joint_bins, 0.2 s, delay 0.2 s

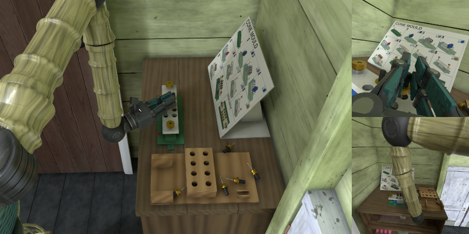R joints 103 -9 -3 118 -132 -103 15, 678 -341 949, 78 -61 11, -62 -79 -1, 12. Torso joints 766. Base. Camera -162 -662 1852, 63 22 -74, 33 -94 0

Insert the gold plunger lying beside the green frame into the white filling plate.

128 128 128 128 128 128 128 17 128 128 128 128
